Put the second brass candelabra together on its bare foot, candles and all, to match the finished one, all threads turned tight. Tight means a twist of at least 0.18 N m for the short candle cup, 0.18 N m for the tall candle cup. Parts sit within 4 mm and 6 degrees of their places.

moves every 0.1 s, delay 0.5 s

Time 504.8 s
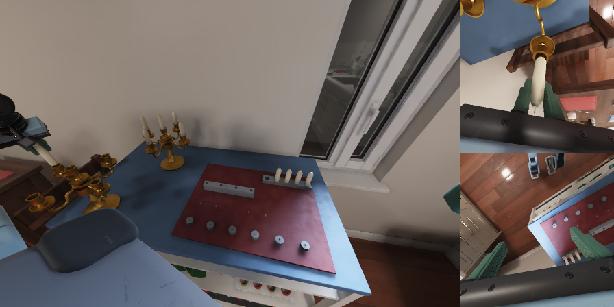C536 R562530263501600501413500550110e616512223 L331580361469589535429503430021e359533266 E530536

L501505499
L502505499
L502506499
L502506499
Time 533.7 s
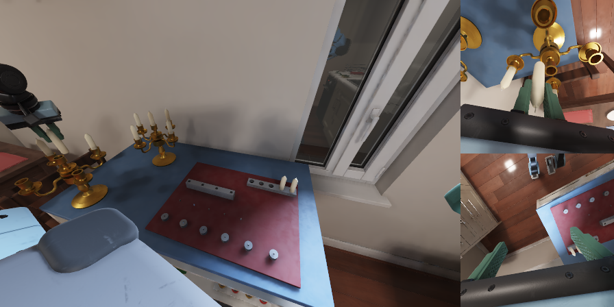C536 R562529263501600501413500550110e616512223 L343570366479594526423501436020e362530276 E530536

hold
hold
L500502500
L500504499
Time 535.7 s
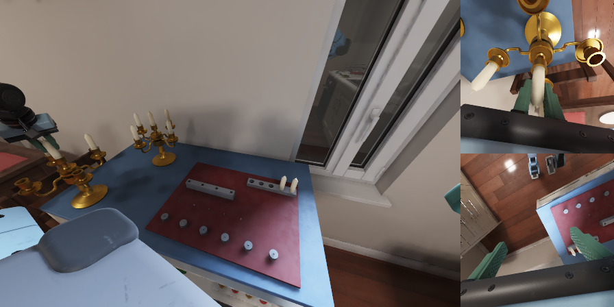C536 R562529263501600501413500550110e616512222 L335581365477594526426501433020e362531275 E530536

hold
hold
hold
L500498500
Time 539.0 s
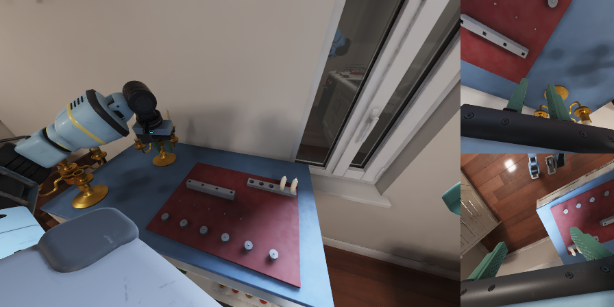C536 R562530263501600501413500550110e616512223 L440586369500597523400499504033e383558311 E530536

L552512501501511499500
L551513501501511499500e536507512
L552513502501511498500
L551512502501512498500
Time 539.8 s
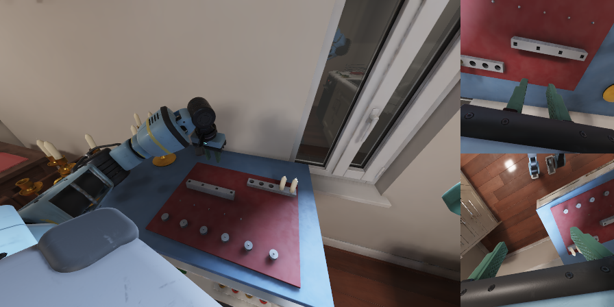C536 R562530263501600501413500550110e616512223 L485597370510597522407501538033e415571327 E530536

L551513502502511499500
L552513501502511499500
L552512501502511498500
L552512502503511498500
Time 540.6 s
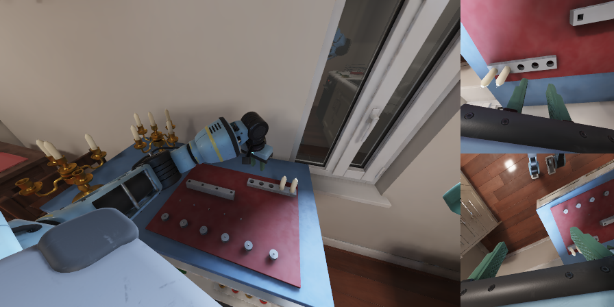C536 R562530263501600501413500550110e616512223 L531608372520596520426501567033e452574329 E530536

L512518501
L504511502500500500500
hold
hold
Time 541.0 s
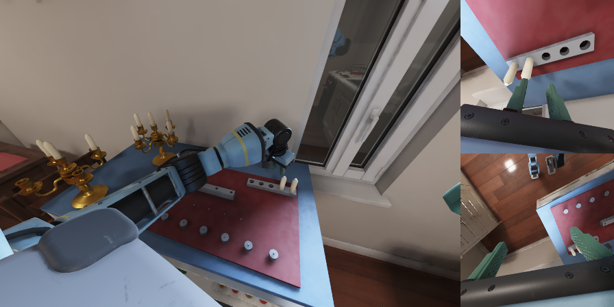C536 R562530263501600501413500550110e616512223 L552614372525595520438500578033e471572325 E530536

hold
L500507499501501499500
L500514498501501498500
L499517499
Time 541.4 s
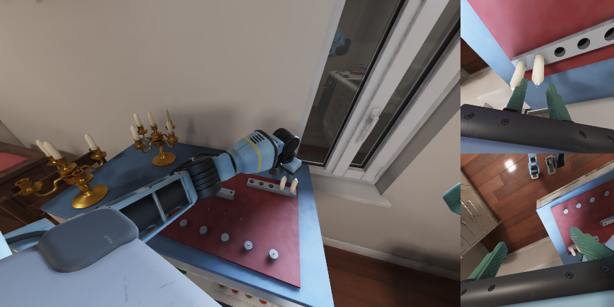C536 R562530263501600501413500550110e616512223 L560621373527594520441499581033e480572320 E530536

L500515500500500499500e497505500
L501514499e499503499
L500512500
L500507500
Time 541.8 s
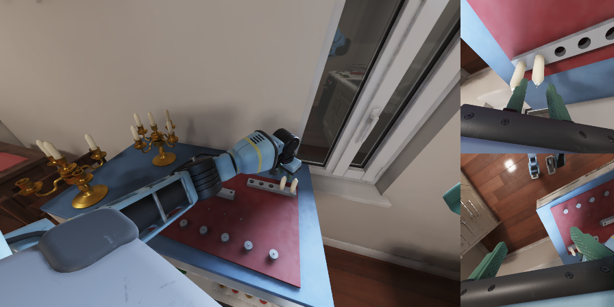C536 R562530263501600501413500550110e616512223 L560622373528594521442499581033e479573320 E530536

hold
hold
L500499500500500500467
hold
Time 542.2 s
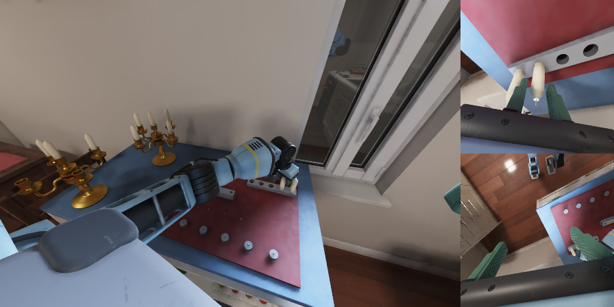C536 R562529263501600501413500550110e616512223 L560629372529593521442500582033e478575320 E530536

L500500500
hold
hold
hold
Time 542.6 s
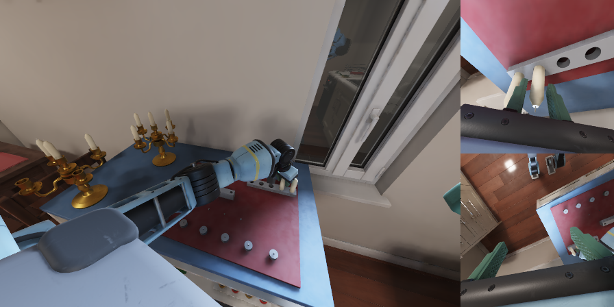C536 R562530263501600501413500550110e616512223 L560631372529593521442500582033e479576319 E530536

L500488500
L500476500
L499468500
L499466499500500500500
L500464500
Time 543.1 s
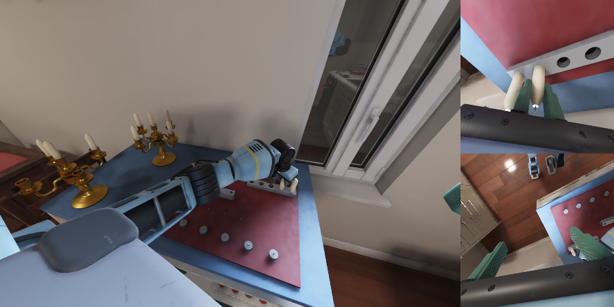C536 R562530263501600501413500550110e616512223 L560631372529593521442500582020e479576319 E530536

L499465499
L494467499
L486470498500499500500
L472476497499494500500
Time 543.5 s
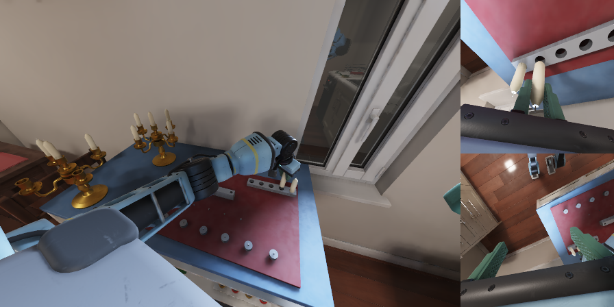C536 R562530263501600501413500550110e616512223 L559620372529593521442500582020e477573321 E530536

L459484495497490501500e462502514
L451490494496488502500
L448492493496488501500
L446494493497488501500
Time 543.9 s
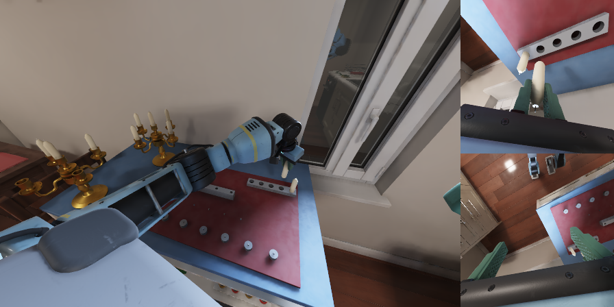C536 R562530263501600501413500550110e616512223 L558605372529593521442500581020e475568324 E530536

L445494493497488502500
L446494493497488502500
L446494493497487501500
L446494493497487501500
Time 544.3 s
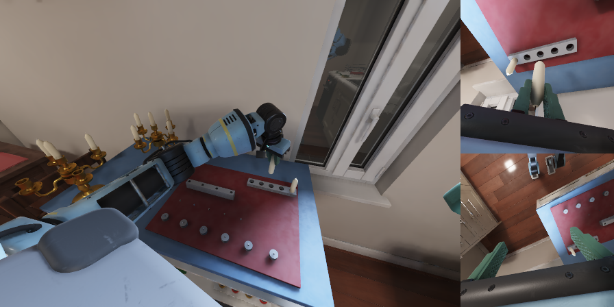C536 R562530263501600501413500550110e616512222 L540598369525594522430502572020e460568329 E530536

L446494493498488501500e455496496
L446494493498488501500e451486494
L446494493497488501500e451485491
L446493493498488501500e453488487
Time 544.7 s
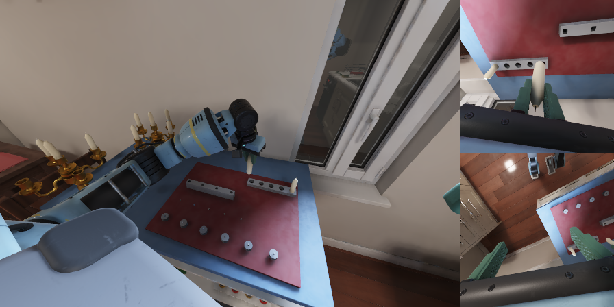C536 R562530263501600501413500550110e616512223 L516595366520595523419503558020e440572331 E530536

L446495493498487502500
L447493493498487501500
L447493493498488501500
L446493493499488501500
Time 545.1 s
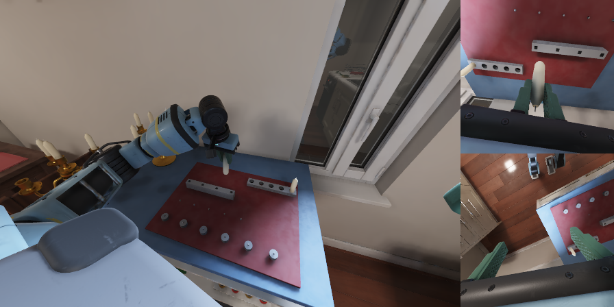C536 R562530263501600501413500550110e616512223 L492592363515596524409504542020e419570329 E530536

L446493493500488501500
L447493493500488501500
L447493493499488501500
L447493493499487501500
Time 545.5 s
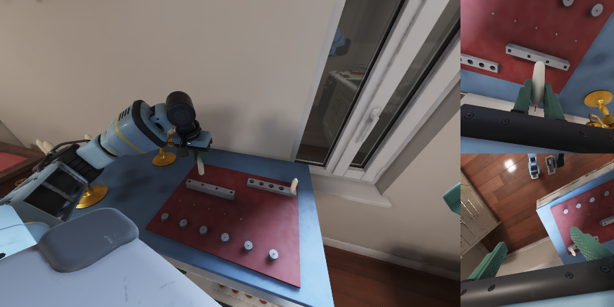C536 R562530263501600501413500550110e616512222 L469589360509597523403503524020e400565322 E530536

L447493493500487501500
L447492493500488501500
L447492492500488500500e480465456
L447493492500488500500e484472457
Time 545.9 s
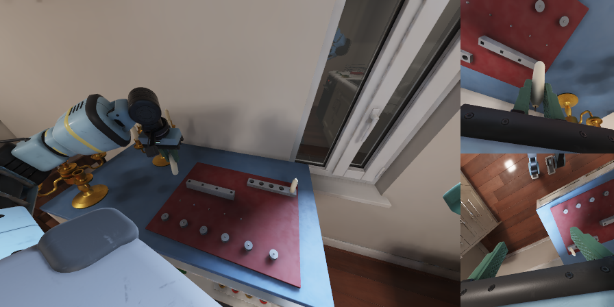C536 R562530263501600501413500550110e616512223 L445586357503597524400502505020e381556309 E530536

L447493493501488501500e488476459
L447493494501488501500e492480463
L447493493501488501500
L447493493501488501500
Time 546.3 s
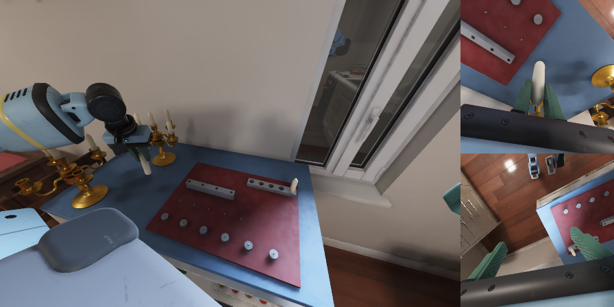C536 R562530263501600501413500550110e616512223 L422583353498597524401501486020e367540291 E530536

L447494493502488501500
L447495493502487501500
L447496493502487501500
L447497494502488501500e498499482
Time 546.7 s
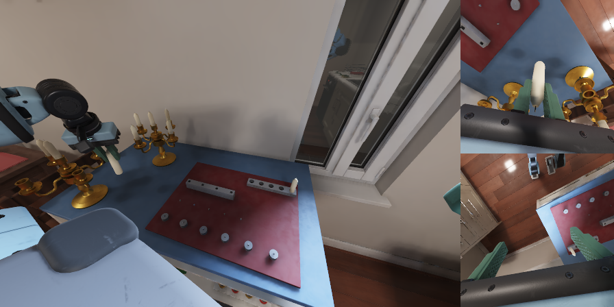C536 R562530263501600501413500550110e616512222 L398579350493597525405501468020e362529273 E530536

L446498494502488501500
L446499493502488501500
L447500493503488501500
L447500493503488501500
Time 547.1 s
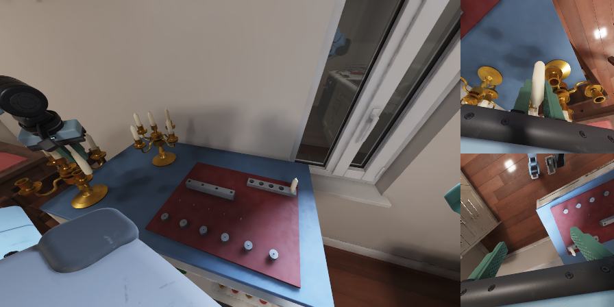C536 R562529263501600501413500550110e616512223 L372577346486596525414501449020e361523258 E530536

L447500493503488500500
L450501494503487500500
L456503495503488501500
L469507497502493501500
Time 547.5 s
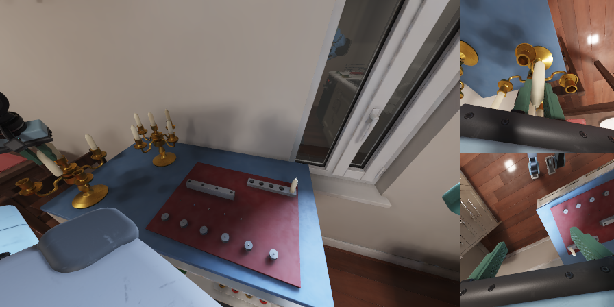C536 R562530263501600501413500550110e616512223 L351577344482595525423502436020e360523253 E530536

L481509498501497501500
L492506499
hold
hold
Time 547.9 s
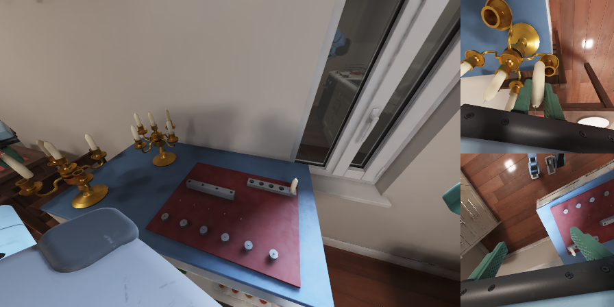C536 R562530263501600501413500550110e616512223 L329577341477594526437506423020e360524252 E530536

hold
L500500500
L500501500
L501503500
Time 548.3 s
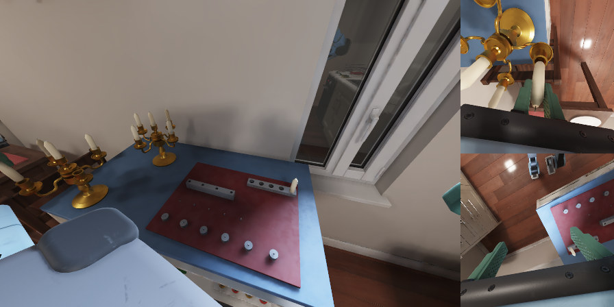C536 R562530263501600501413500550110e616512223 L321580340475593526440506420020e359526252 E530536

L502505501500501499500
L501506501
L500505501500500500500
L500505500
L501505500
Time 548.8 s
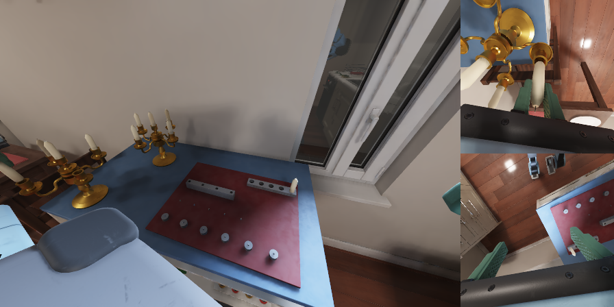C536 R562530263501600501413500550110e616512223 L321580340474593526440506420020e359526252 E530536

L501506501
L501506501
L500505502
L500505502
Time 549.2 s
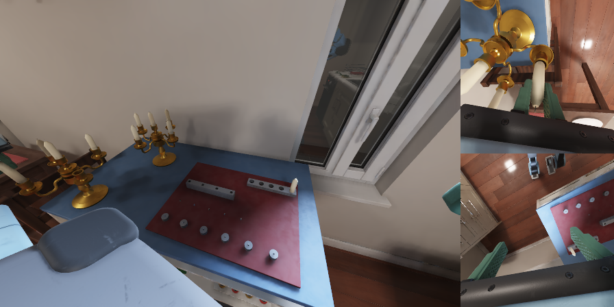C536 R562530263501600501413500550110e616512223 L322583340475593526440506420020e359527253 E530536

L501506502
L501506502
L501506502
L501504502
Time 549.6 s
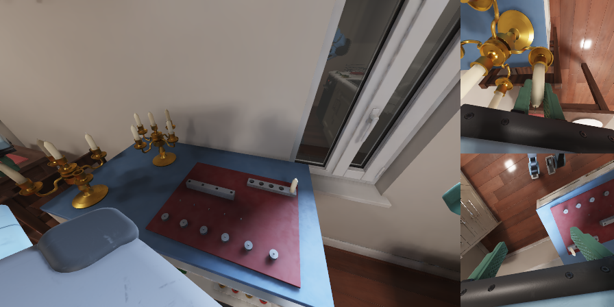C536 R562530263501600501413500550110e616512223 L322585340475593526440506420020e359527253 E530536

L501502502
hold
hold
L500500501500500500500
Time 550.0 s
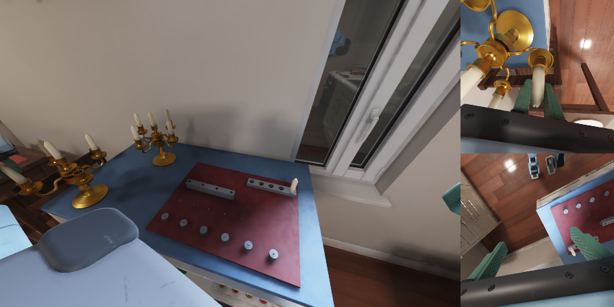C536 R562530263501600501413500550110e616512223 L322587340475593525440505420020e359528253 E530536

hold
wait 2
L500500500500500500500
hold
hold
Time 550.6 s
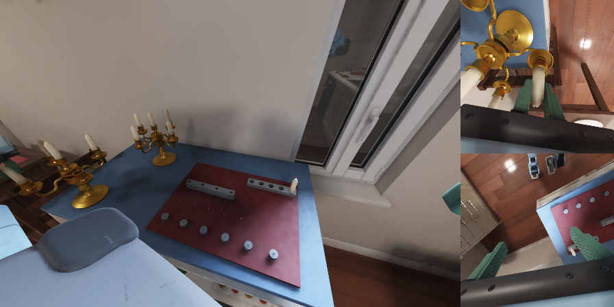C536 R562530263501600501413500550110e616512223 L322588340474593525440505420020e359528254 E530536

hold
L500500500500500500513
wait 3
L500498500
L501488501501500499500
L501478501
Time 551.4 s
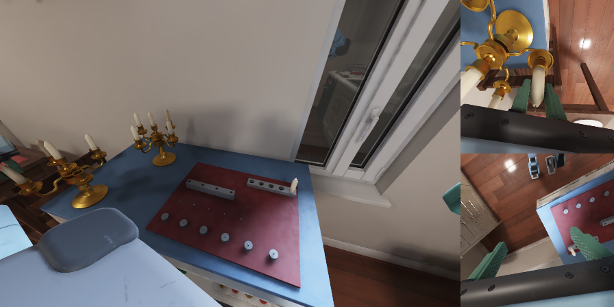C536 R562530263501600501413500550110e616512223 L322588340474593525440505420032e359528254 E530536

L502471501
L507470501500501500500
L520476502500504500500
L533484503499507499500
L544493505498509499500
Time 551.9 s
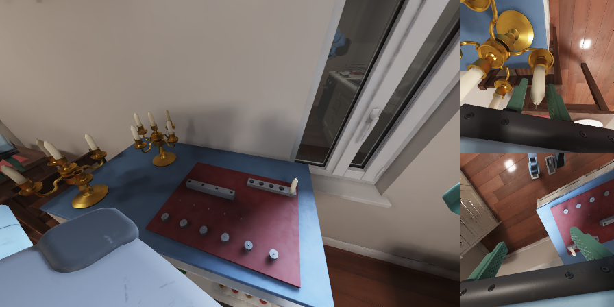C536 R562530263501600501413500550110e616512223 L322586340475593525440506420033e359527253 E530536

L550501506498510499500
L552506506498510499500
L552507506498510499500
L553508506499511498500
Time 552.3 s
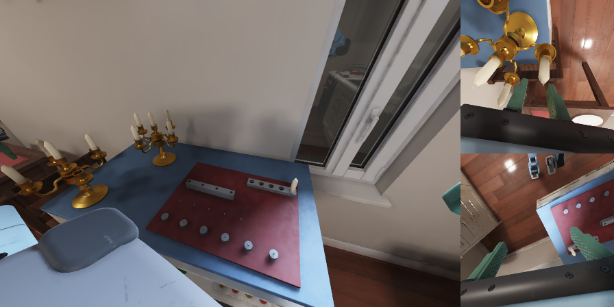C536 R562530263501600501413500550110e616512223 L326574341476593526438506422033e360524252 E530536

L553509506499512498500
L552510506499512499500e499506513
L552510506499511499500e499507516
L552510506499511498500e500507519
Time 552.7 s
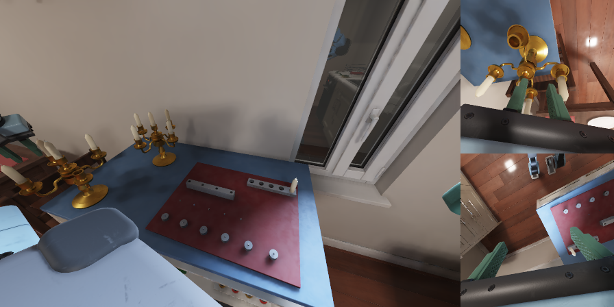C536 R562530263501600501413500550110e616512223 L347573344481594527427505431033e361521252 E530536

L552510505499511498500e500507522
L552510505500511499500e501509525
L552510506500511499500
L551510506500511499500
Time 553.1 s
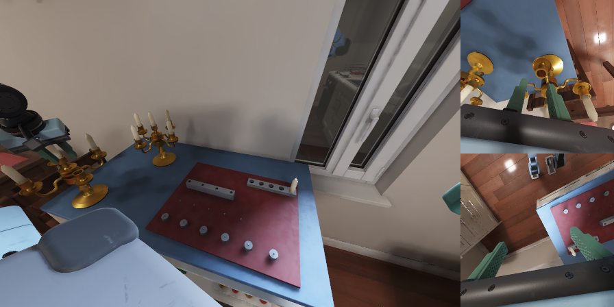C536 R562530263501600501413500550110e616512223 L370577346487595528417504445033e361522256 E530536

L551509506500510499500
L552510506500510499500
L553510506500511499500
L552510506501511499500
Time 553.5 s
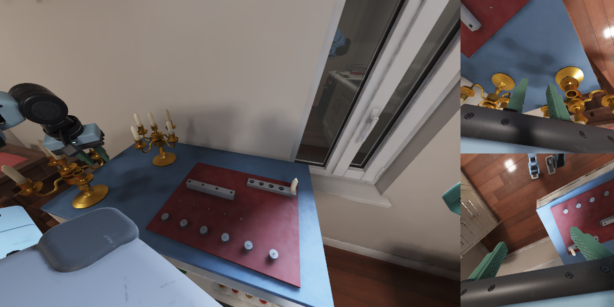C536 R562530263501600501413500550110e616512223 L394581349493596529409506459033e361526265 E530536

L552510506501511499500
L552510506501511499500
L552510506501511499500
L552509506501511499500
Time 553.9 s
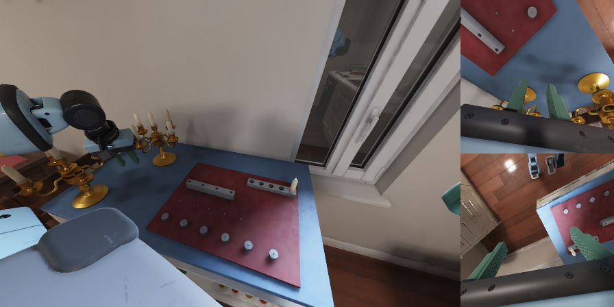C536 R562530263501600501413500550110e616512223 L416586352499596529404507474033e363533280 E530536

L552509506502511499500e535531534
L552509506502510499500
L552509506502510499500
L552510506502511499500
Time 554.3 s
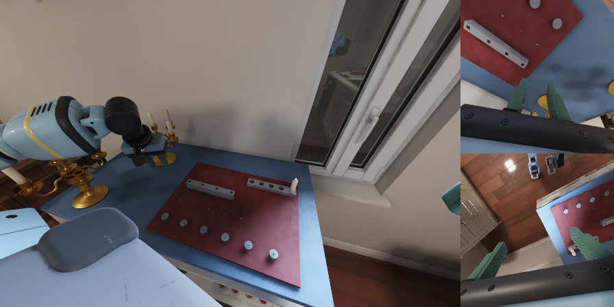C536 R562530263501600501413500550110e616512223 L439590354505595530401508491033e371547299 E530536

L552510506502511499500
L552510506503511499500
L552509505503510499500
L552509505503510499500
